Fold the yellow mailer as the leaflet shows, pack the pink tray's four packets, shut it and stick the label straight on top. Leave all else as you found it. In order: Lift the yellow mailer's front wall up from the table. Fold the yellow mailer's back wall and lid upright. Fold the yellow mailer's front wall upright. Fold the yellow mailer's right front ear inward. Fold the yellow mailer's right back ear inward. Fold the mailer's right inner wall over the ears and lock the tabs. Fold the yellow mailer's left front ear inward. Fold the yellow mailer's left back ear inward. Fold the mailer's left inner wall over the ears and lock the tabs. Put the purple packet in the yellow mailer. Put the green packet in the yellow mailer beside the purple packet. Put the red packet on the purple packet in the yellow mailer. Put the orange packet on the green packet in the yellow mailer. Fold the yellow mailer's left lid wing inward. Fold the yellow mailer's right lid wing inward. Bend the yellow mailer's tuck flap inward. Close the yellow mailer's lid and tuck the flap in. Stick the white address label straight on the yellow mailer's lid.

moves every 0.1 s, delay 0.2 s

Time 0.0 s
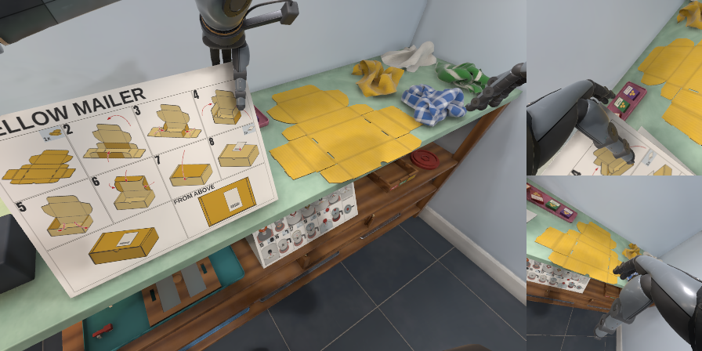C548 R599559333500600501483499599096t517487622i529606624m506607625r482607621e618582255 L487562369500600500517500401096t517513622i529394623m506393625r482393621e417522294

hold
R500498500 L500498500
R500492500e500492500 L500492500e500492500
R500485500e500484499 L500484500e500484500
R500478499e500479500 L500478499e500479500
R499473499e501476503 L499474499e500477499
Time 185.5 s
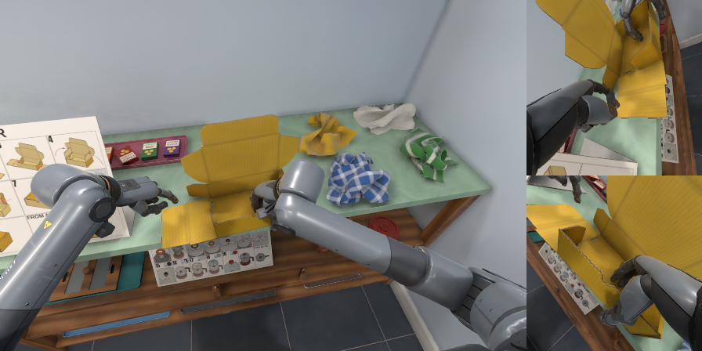C547 R502638344501599490451509587058t517508624i527583625m506582624r484585621e588607279 L429631343486599510435498424000t535423594i529391621m506460565r487462559e395607240

Ri500505500m500510503 L501502529
Rm500511503 L509501524
L517502518
Rm500512503 L519502513
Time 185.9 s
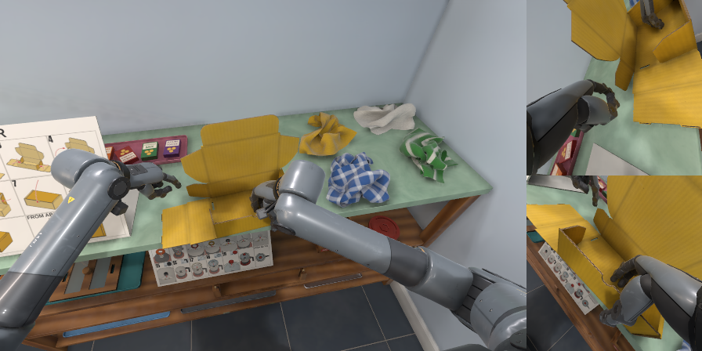C547 R502638344501600490451509587058t517508624i527583625m506582624r484585621e588607279 L428632356485598511436499423000t535423594i529391621m506460565r487462559e397606251

Ri501505500 L519503506
Rm500512504 L517503498
Ri501506500m500513504 L514504493e507507494
L507503496
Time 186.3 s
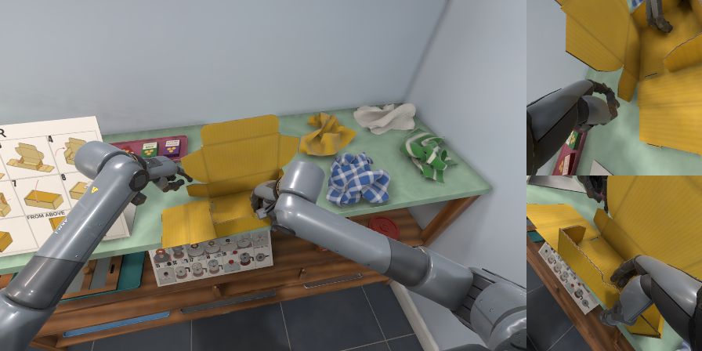C547 R502638344501600490451509587059t517508624i527584625m506583624r484585621e588607279 L437632361485598512436500423000t535423594i529391621m506460565r487462559e401607256

Rm500514503
Ri500501500m500515503
Li500499499
Ri500499500m500516503 L499502498
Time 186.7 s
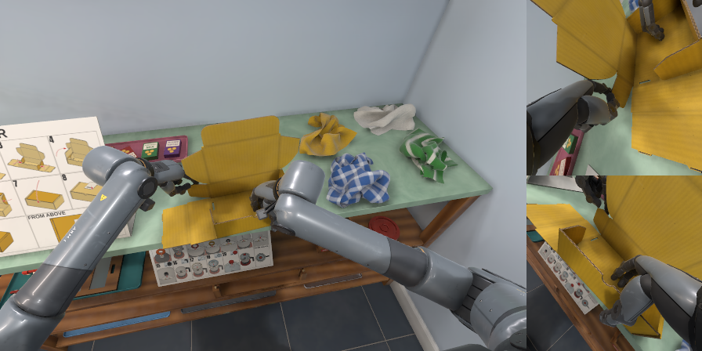C547 R502639344501600490451509587061t517508624i527588625m506583624r484585621e589607279 L440633358486598512436500423000t535423594i529391621m506460565r487462559e403609255

Rm500517503 L497502488
Ri500498500 L496503480
Rm500518503 L498504476499500499500
Ri500497500m500518503 L504507477498500497500i500501501
Rm500519503 L510509481497500494500
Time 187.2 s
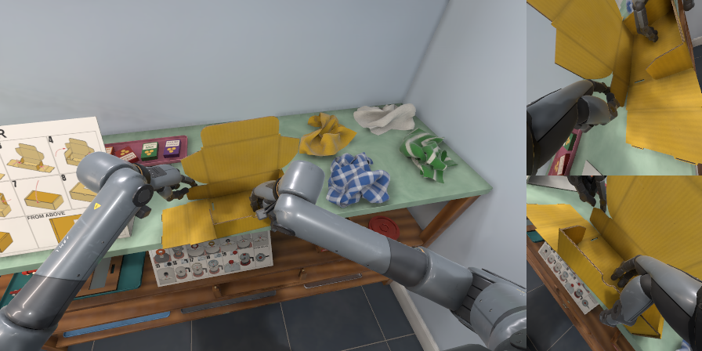C547 R502639344501600490451509587061t517508624i527588625m506583624r484585621e588608279 L439634353486598512436500423000t535423594i530389620m506460565r487462559e401610250

L514511485497500492500
L518512490496500491500
Rm500520503 L522511496496500491500
L524509503497500493500
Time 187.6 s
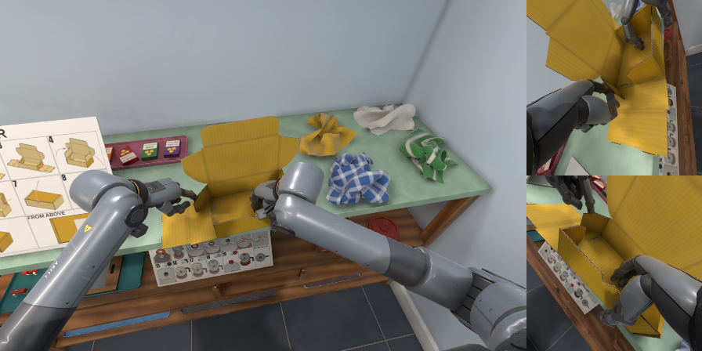C547 R502639344501600490451509587060t517508624i527585625m506583624r484585621e588608279 L444637343495599509437504423000t535423594i530390621m506460565r487462559e402613240

Rm500520502 L523507509498500495500
L522504515
Rm500521502 L518502520
L513502523500499500500
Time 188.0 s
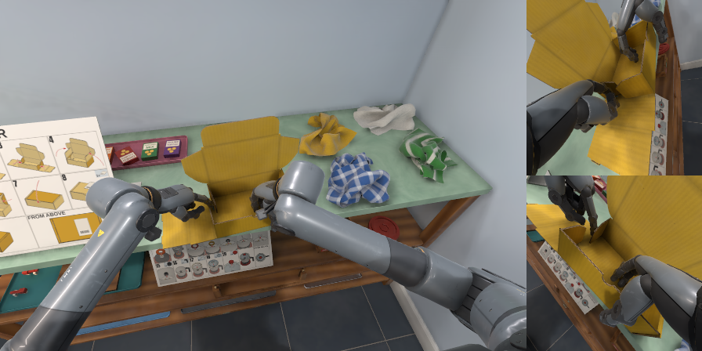C547 R502639344501600490451509587060t517508624i527585625m506584624r484585621e588608279 L453640343504600505437506422000t535423594i529391621m506460565r487462559e405615242

L508502521i500498499
L503502513
Rm500521502
Li500498499r500501500
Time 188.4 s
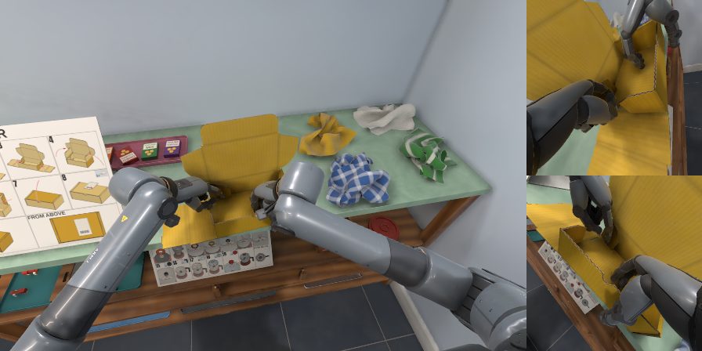C547 R502639344501600490451509587060t517508624i527585625m506584624r484585621e588608279 L459640350504600505438507422000t535423594i529392621m506460565r487462559e409615250

Li500498499
hold
hold
Rm500521502
L499502502i500498500
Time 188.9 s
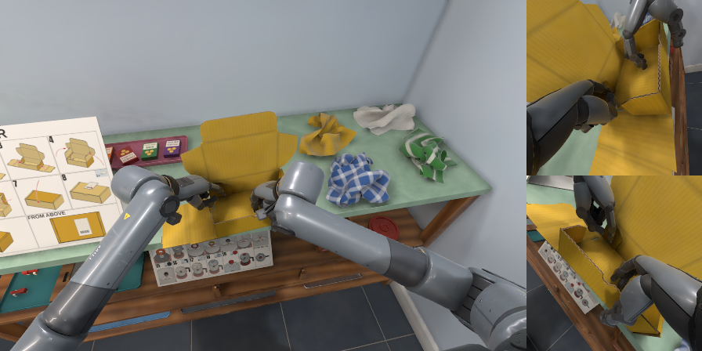C547 R502639344501600490451509587060t517508624i527585625m506584624r484585621e588608279 L459640351504600506438507422000t535423594i530390620m506460565r487463559e410615251

L497501498
L494501493
Rm500522502 L489501486499501500500i500499499
L483499482499502500500i500498499
L473495487499505501500i500499499
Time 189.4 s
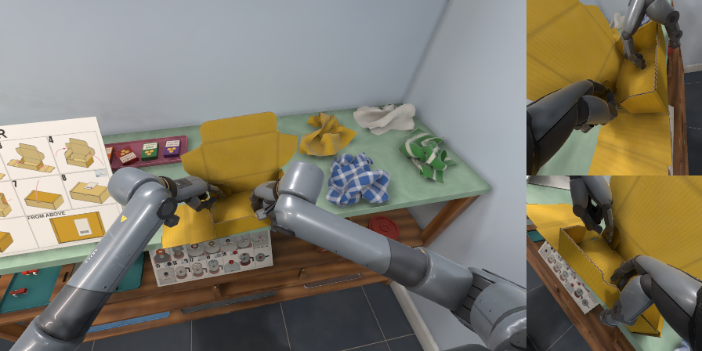C547 R502639344501600490451509587060t517508624i527585625m506584624r484585621e588608279 L458640349504600506438507422000t535423594i530388620m506460565r487463559e409615249

L466493492499508501500i500502501
L470497484501505498500e486496476
L479503471505500495500
L484506462507498493500
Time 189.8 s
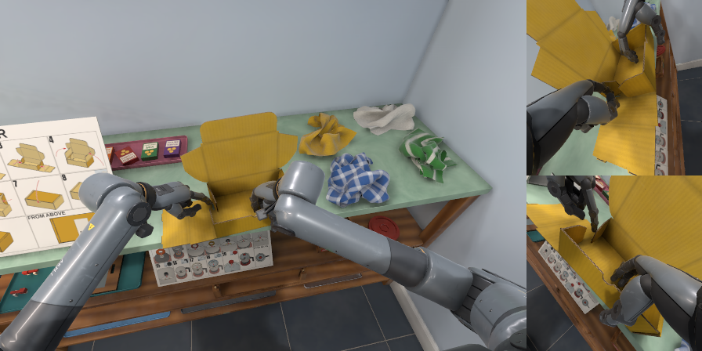C547 R502639344501600490451509587060t517508624i527585625m506584624r484585621e588608279 L446637342504600505432507427000t535423594i530389620m506460565r487463559e400612239

L486506460508498493500
Rm500522501 L486507461507497493500
L487507462507497493500
L487508461507498493500e515487440
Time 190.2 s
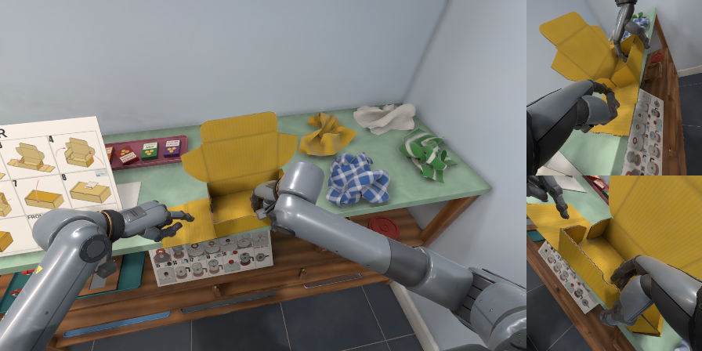C547 R502638344501600490451509587060t517508624i527585625m506585624r484585621e588608279 L439638325513598517435522427000t535423594i530390621m506460565r487463559e400612212

L487507463507498493500
Rm500522502 L491505477505498495500
L496504492
L499503501
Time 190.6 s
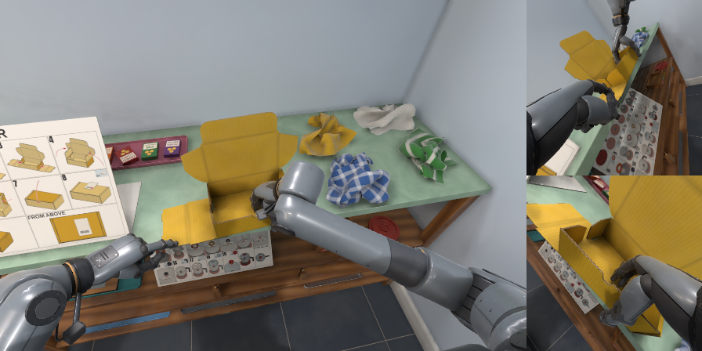C547 R502639344501600490452509587061t517508624i527585625m506585624r484585621e588608279 L435640310522594527440535428000t535423594i530390621m506460565r487463559e405607193

Rm500521502
L499502502
Rm500521502
L499506502501498499500
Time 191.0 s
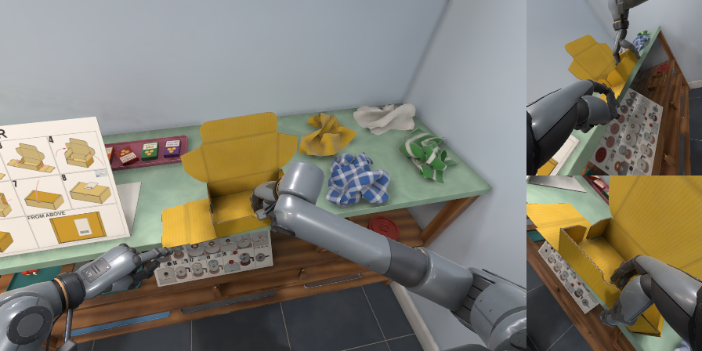C547 R502639343501600490451509587060t517508624i527585625m506585624r484585621e588608279 L434640307523593529441537428000t535423594i530390621m506460565r487463559e406606189

L501524500507489495500
L502542497512479492500
L502542497513477493500
L501533503511481495500
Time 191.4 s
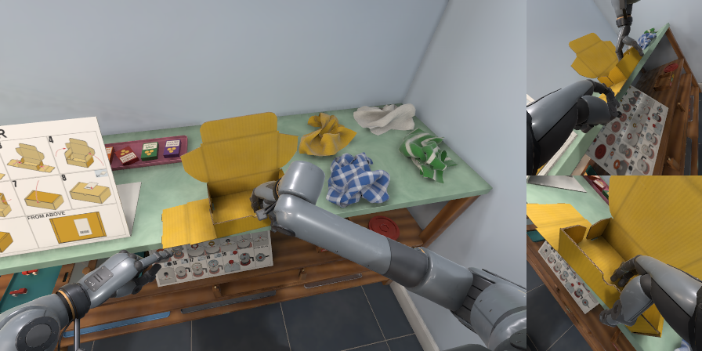C547 R503639343501600490452509587060t517508624i527585625m506585624r484585621e589608279 L434647306524589538451545425000t535423594i530390621m506460565r487463559e411606186

Rm500520502 L499520516506490497500
L496511525
L496503521
L498497512e508508508
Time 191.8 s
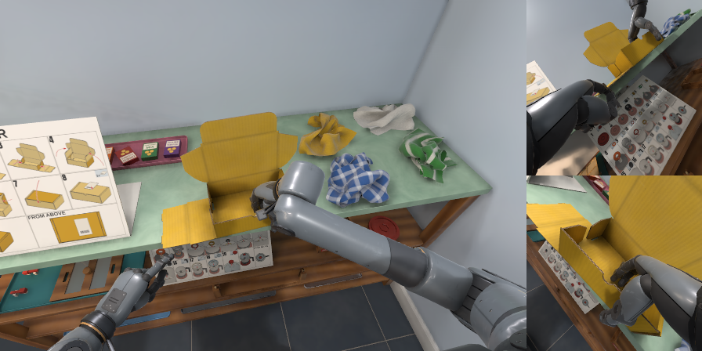C547 R502639344501600490451509587060t517508624i527585625m506585624r484585621e588608279 L434658310520582554471558424000t535423594i530390621m506460565r487463559e425609181

L499487506e511504501
Ri500501500 L500477506e505502500
L502469511499507500500e486501507
L504465518499515500500i500499499e466502520
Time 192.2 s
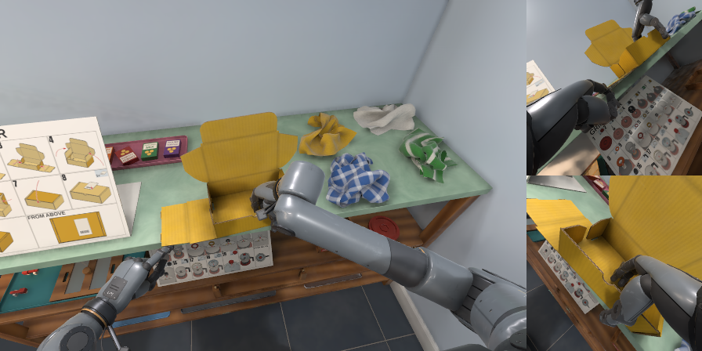C547 R502639344501600490451509587060t517508624i527585625m506585624r484585621e588608279 L434652314520582554471557423000t535423594i529391621m506460565r487463559e427612185

Rm500519503 L505464525497522501500e450502537
L505465530495527503500e443499552
L508468534493530505500i500498499e444495568
L511471536493532506500e452491579
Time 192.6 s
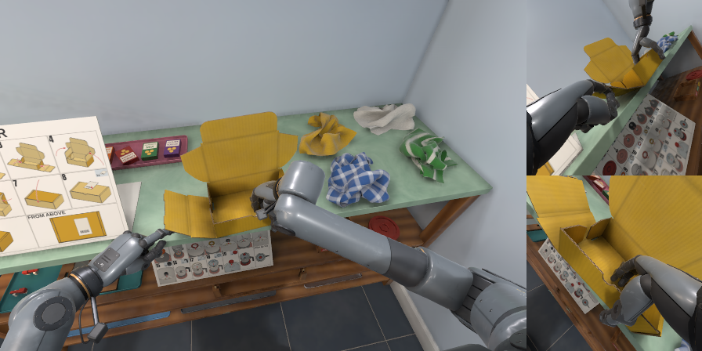C547 R503638344501600490452509587061t517508624i527585625m506585624r484585621e588608279 L436638321531584545452555431000t535423594i529391621m506460565r487463559e415613193

L516477537494531506500
L520480537496529504500
L523486534498526503500
L522491530499521502500
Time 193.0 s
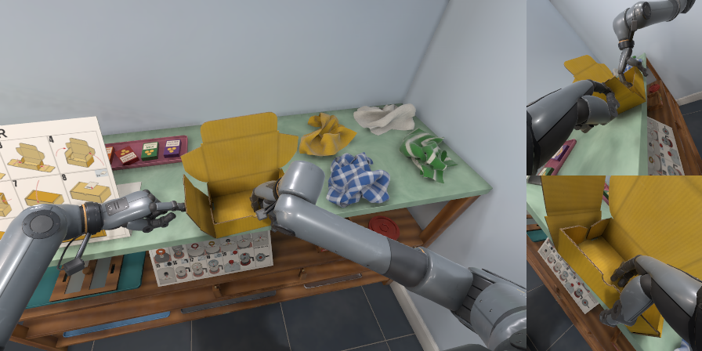C547 R503638344501600490452509587060t517508624i527585625m506584624r484585621e589608279 L443627334538590522422544456000t535423594i529391621m506460565r487463559e396610225

Rm500520502 L514496519499512501500
hold
hold
L499502503i500498500
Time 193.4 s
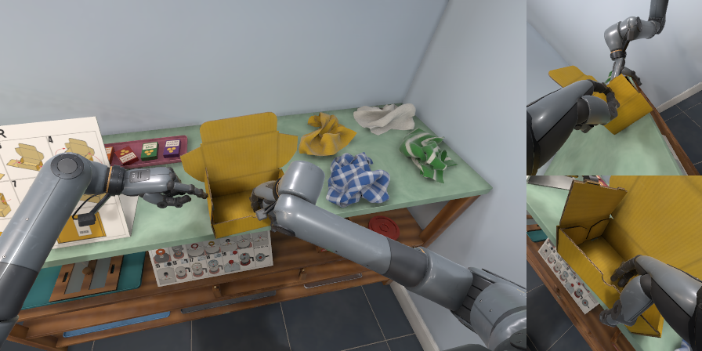C547 R502638343501600490451509587060t517508624i527585625m506584624r484585621e588608279 L450623342540591510412541477000t535423594i529390620m506460565r487463559e396605250

Rm500520502
Li500501500
Lt500507508i500501501m500501504r500500501
Lt497527523i500502501m500499523r501504512
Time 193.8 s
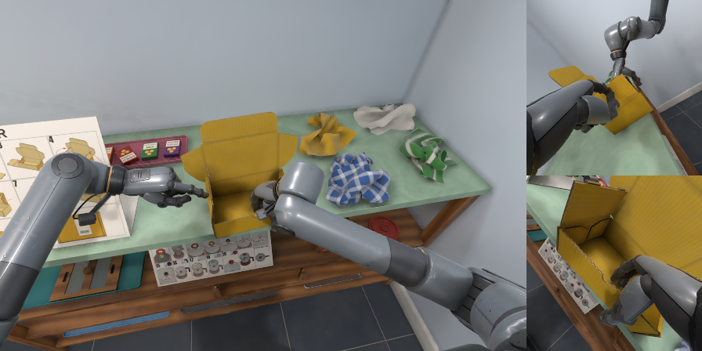C547 R502639344501600490451509587060t517508624i527585625m506584624r484585621e588608279 L450623343540591511412542477000t535423594i530390621m506460565r487463559e396605250

Lt489564531i500503502m500473552r500492542
Lt486574521i500503502m500441553r497457560
Lt485561505m500443533r495430546
Lt491535495m500463508r495439518
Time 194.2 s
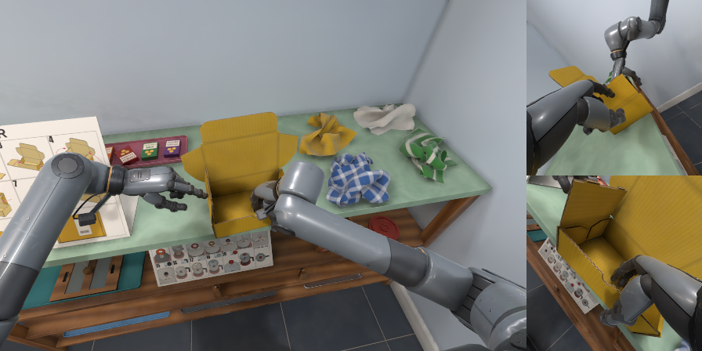C547 R502639344501600490451509587060t517508624i527585625m506584624r484585621e588608279 L450623343540591511412542477046t526477627i529393623m506437616r487456603e396605250

Lt495516496m500481500
Li500501500r499489498
Lt499495501i500502501m500502500r500500499
L504501501500500498500i500505502m500504500r500505500
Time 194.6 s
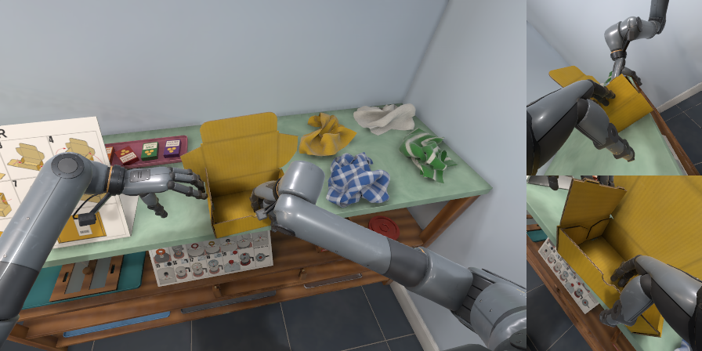C547 R502639344501600490451509587060t517508624i527585625m506584624r484585621e588608279 L450623343540591511412542477096t517512622i529394623m506397625r482396621e396605250

L510500499501500497500t500496501i499508501m500504500
Rm500521502 L513499499501500496500t500494500i499506500m500504499r500505500
L513500500501500496500i500502499r500505500
L512502502500500496500t500495500m500505500r500505500
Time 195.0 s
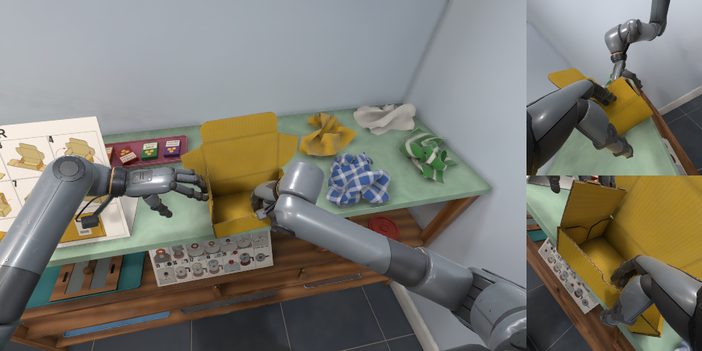C547 R502639344501600490451509587060t517508624i527585625m506585624r484585621e588608279 L454622341544589512414545478087t517506624i528404626m506400625r483400621e397607249

L511504504500500496500t500495500i500500499m500506500r500505500
L511505506501500495500t500494500i500502499m500506500r500505500
L511506506501500495500t500494500i500503499m500505500r500505500
L510508506501500496500t500495500i500503499m500505500r500505500
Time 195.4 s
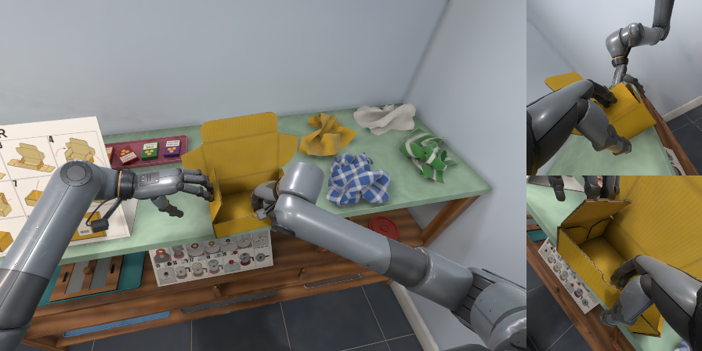C547 R503639344501600490452509587060t517508624i527585625m506584624r484585621e589608279 L458622341548587513416550478075t517499624i528408625m506407624r483406621e399609248

L509508506501500496500t500495500i499505500m500505500r500505500
L508509506501500495500t500495500i499506500m500505500r500505500
L508509506501500495500t500495500i499506500m500505500r500505500
L508509506501500496500t500495500i499506500m500505500r500505500
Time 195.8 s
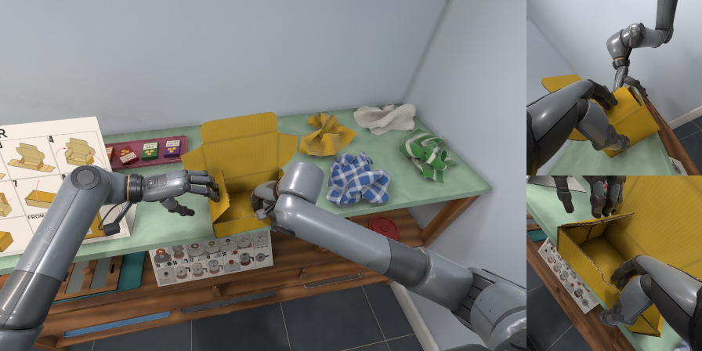C547 R503639344501600490452509587060t517508624i527585625m506585624r484585621e588608279 L463624343555583514420556479063t517493623i527414624m506413624r484412621e402611248

L507509505500500497500t500496500i499505500m500505500r500505500
L506509505500500498500t500496500i499505500m500505500r500505500
Rm500520502 L505508505500500498500t500496500i500505500r500505500
L504507505t500496500i500505500m500504501r500505500
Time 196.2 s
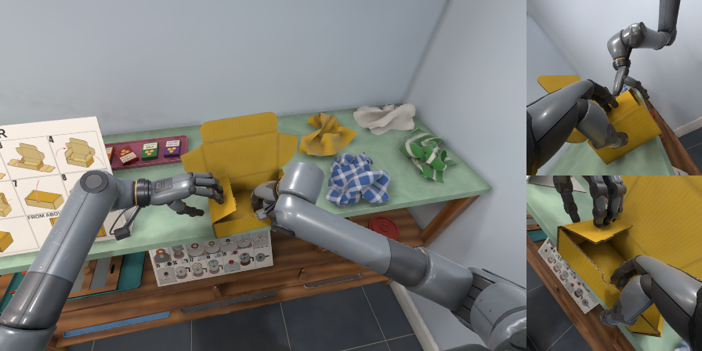C547 R502639344501600490451509587060t517508624i527585625m506585624r484585621e588608279 L466627344560579516424562481050t517487623i526421624m506420624r484419621e406613248

L504507505500500499500t500496500i500504500m500504501r500505500
L503507505499500503500t499496500i500504500m500504500r500505500
L503506506497499509500t499496500i500498500m500499500r500505500
L503504507496499514500t500496500r500505500
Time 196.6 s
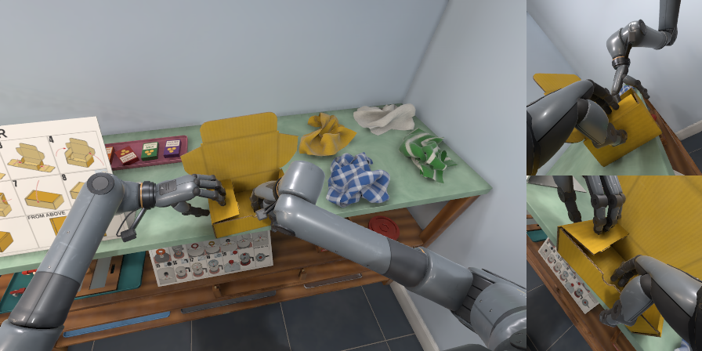C547 R502639344501600490451509587060t517508624i527585625m506585624r484585621e588608279 L468629344561578516425563481041t517483624i526426624m506424624r485425621e407614249

L503504508495500517500t500495499i500503500m500502500
L502506507494500519500t500495499r500501500
L502508507494500519500t500495499r500501500
L501510506495500518500t500495500i500504500m500503500r500501500
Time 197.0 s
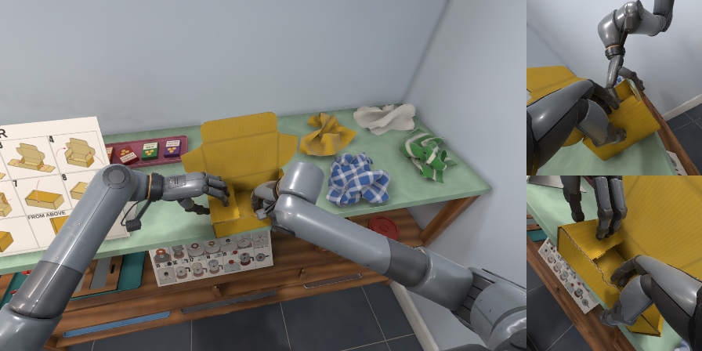C547 R503639344501600490452509587061t517508624i527585625m506585624r484585621e588608279 L469630346543590512413544477038t517480623i526426624m506424624r485429621e404611253

L501513504495500518500
L500515503495500517500
L500514503495500515500t500496500i500504500m500503500r500501500
L498511503496500512500t500496499i500505499
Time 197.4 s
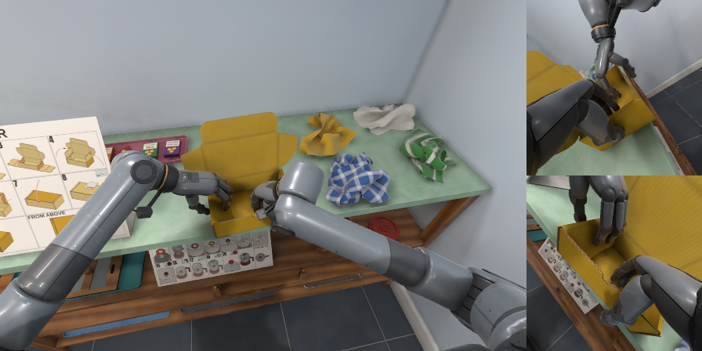C547 R502639344501600490451509587061t517508624i527585625m506585624r484585621e588608279 L468634346514599504404515475031t517476623i526430625m506428624r485430621e402605262

L497507502497500508500m500503500
Rm500519503 L497505502498500505500t500496499i500505499m500503500r500501500
L497504502499500503500t500496499
L497502502t500495499i500505499r500501500
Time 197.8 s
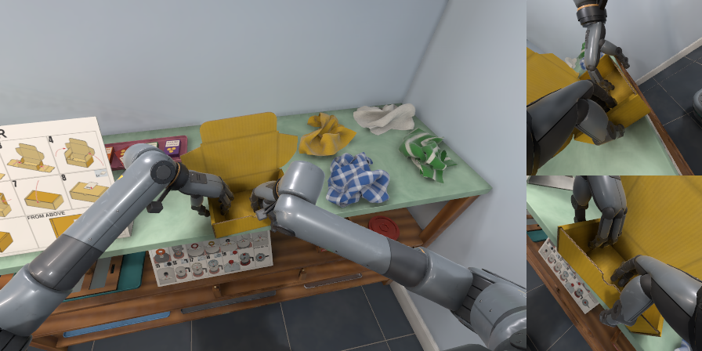C547 R502638344501600490451509587061t517508624i527585625m506585624r484585621e588608279 L467636346502600501403502474024t517472622i525432624m506431624r485431621e402603265

L497501502t500494499i500506499m500503499r500501500
L496500502499500500500i499507499
Lt501494499i499508499m500505499r500502500
L497500502t501493498i499509498
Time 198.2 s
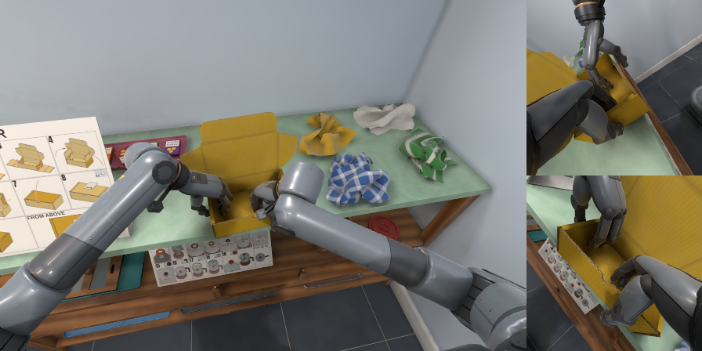C547 R502638343501600490451509587060t517508624i527585625m506584624r484585621e588608279 L467636345500600500403500474020t517469622i525433624m506432624r486432621e402602265

Lt501492498i499511497m500506498
Lt501491498i499512497m500506498r500503499
Rm500520502 Lt501490497m500507498
Lt501489497i499513497
Lt501488496i499513496
Lt502487496i499514496
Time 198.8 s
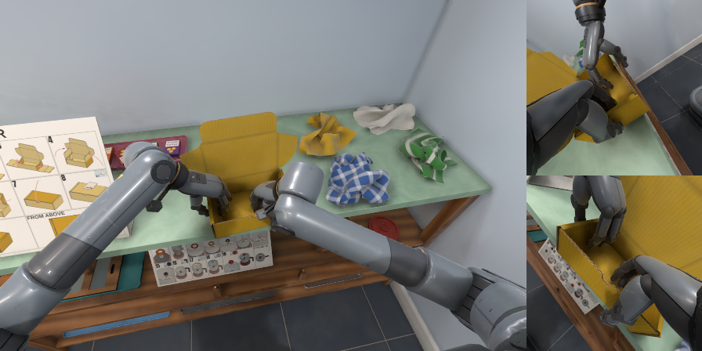C547 R502638343501600490451509587060t517508624i527585625m506584624r484585621e588608279 L466636345500600500403500474018t517467622i525433625m506433625r486433621e402602265

L497501502501500498500t502486495m500507497
L496500502501500495500t502485495i499514495
L496500502502500493500i499515495m500508497
L496500502502500493500t502483494i499517495m500509497
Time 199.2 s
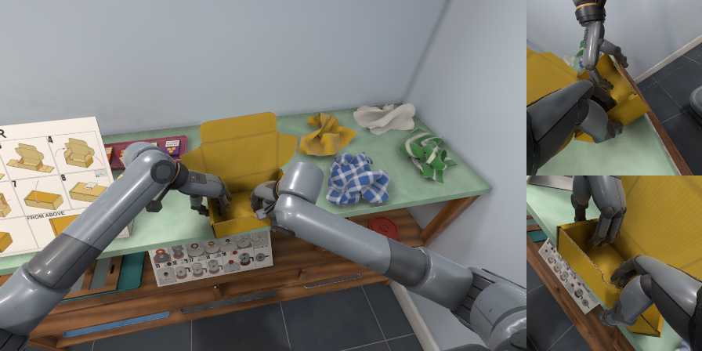C547 R502638343501600490451509587060t517508624i527585625m506584624r484585621e588607279 L466636345501600500403501474017t517467622i525434625m506433625r486434621e401602265

L496499502502500493500
L497499502501500493500t502481493i499517494m500509497r500503499
L498499503501500495500t503481493i499517494m500508497
Rm500521502 Lt503481493i499517494m500508498r500502500
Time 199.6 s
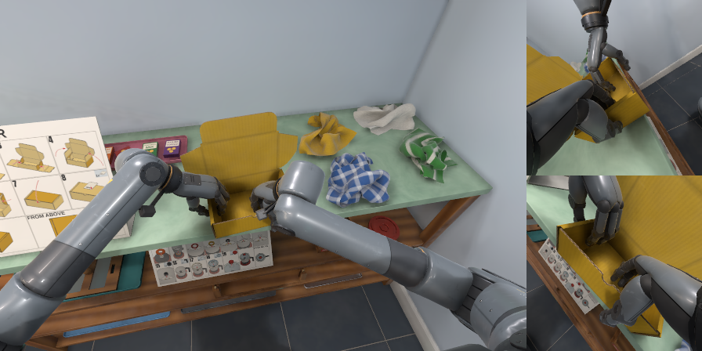C547 R502638343501600490451509587060t517508624i527585625m506584624r484585621e588608279 L466636345511599503404512475012t517465622i525437625m506436624r486435620e401604261

L500498503t503481492m500507498
Lt503479492i499514495r500502500
Lt503477490i499515494m500506498
Lt504476490i499516494r500502500
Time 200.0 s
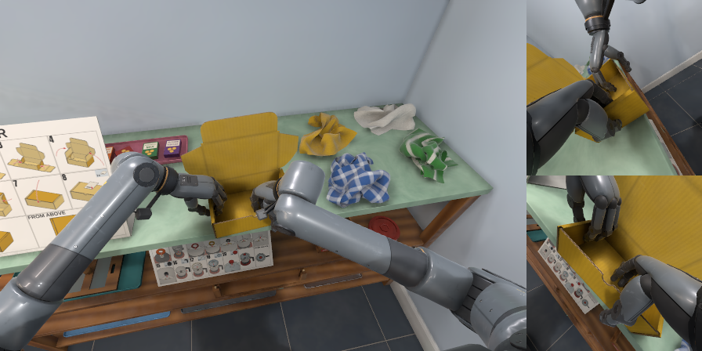C547 R503638344501600490452509587060t517508624i527585625m506584624r484585621e588607279 L466636345514599504404515475004t517462622i525442624m506441623r486438620e401605260

R501515499t500499500i500501500m500523502r500502500 Lt504475488i499517493m500508497r500502500
R502507497t500498500i500502500m500524501 Lt504473488i499518493r500502500
R502495494r500502500 Lt504472487i498519492m500509497r500503499
R501479493 Lt505471486
R500464493
R502456491502501501500m500486500 L500500499
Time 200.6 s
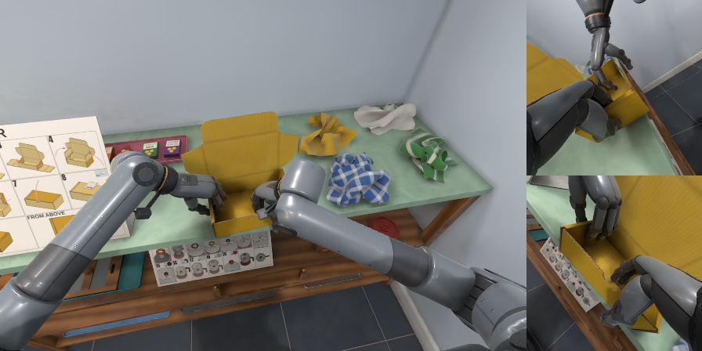C547 R503637341502599488452511587070t517507624i527587625m506600626r484587621e589607278 L466635345515599504404515475003t517462622i524442624m506441624r486439620e401605259

R505459491508503503500m500481500 L501500500
R508470493515505505500m500483499 L507501505
R508484494520506506500 L513501511500501500500
R492496493518505506500 L518500514
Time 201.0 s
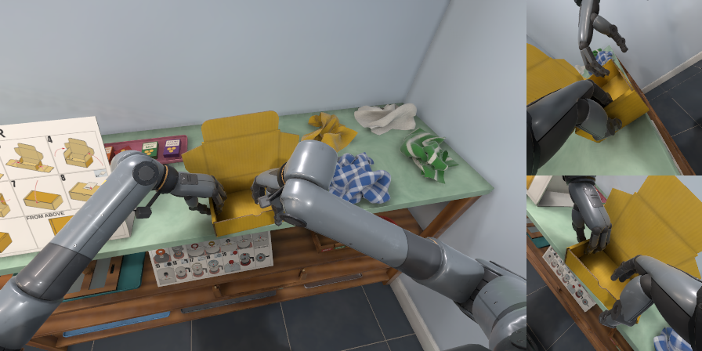C548 R505619338499600495454504589067t517506624i527587625m506592625r484587621e592605278 L467635345515599504404515475003t517461622i524442624m506441624r486440620e402604260

R472504494513502505500 L519500516
R455509495509500504500e474515507 L519501517i498520491m500510495r500502500
R449511496508500504500e468515510 L519501518500501500500
R464508497506500503500e476511506 L517500515500502502500
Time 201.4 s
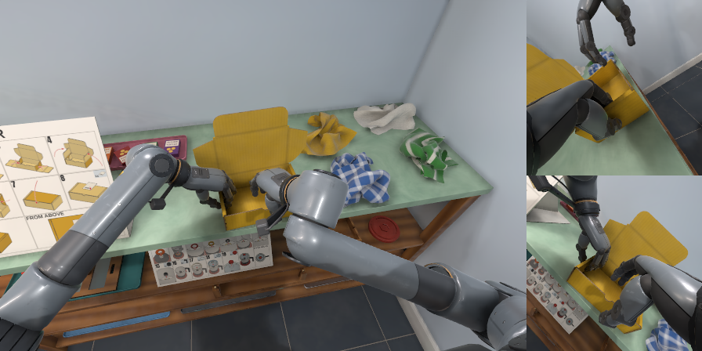C548 R497618336492598519459480589065t517506624i527587625m506588624r484587621e588610274 L474635352515599503404515476003t517461622i524442624m506441624r486440620e407603268

R486504498 L515501511500502504500
L511501507499503507500
L507503503498505511500
L503503500498504509500
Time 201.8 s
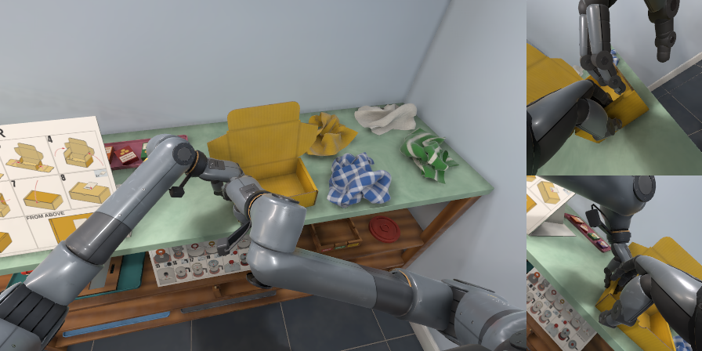C548 R486620335489596525460472587065t517506624i527587625m506588624r484587621e582613276 L481636357512599503403512478003t517462622i524442624m506442624r486440620e413601274

L501503499498502505500m500508496r500503499
hold
R500500500
L499503499500500501500
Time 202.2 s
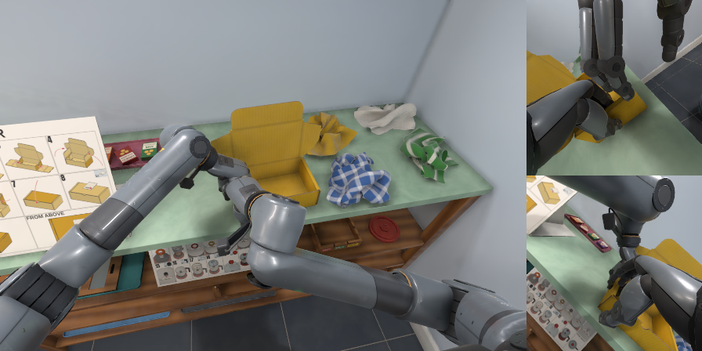C548 R485620335489596525460472587065t517506624i527587625m506588624r484587621e582613276 L482636358501600500402501483003t517462622i524442624m506442623r486442620e415598279

hold
hold
R504506502500497500500
R508513504500494500500
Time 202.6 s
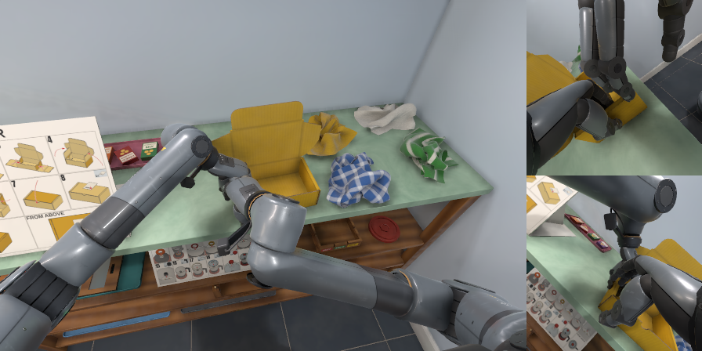C548 R485620335489596525460472587065t517506624i527587625m506588624r484587621e582613276 L482636358500600500402500483003t518462622i524442624m506442623r486442620e415598280

R508516503500495500500
R504514502
R501513501
R501512500
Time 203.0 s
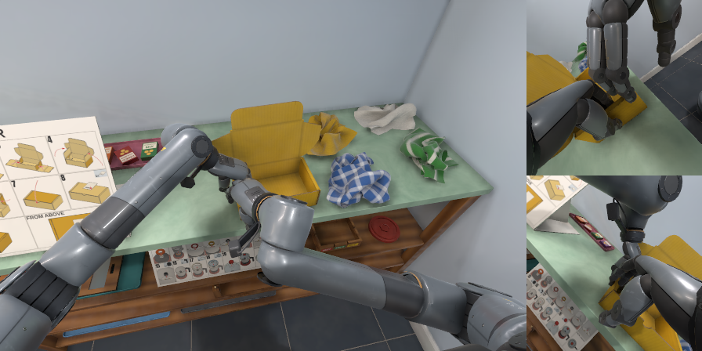C548 R488624336487596525455472585065t517506624i527587625m506588624r484587621e587611274 L482636358500600500402500483003t518462622i524442624m506442623r486442620e415598280

R501511500m500500501
R501510501
hold
Rm500498502
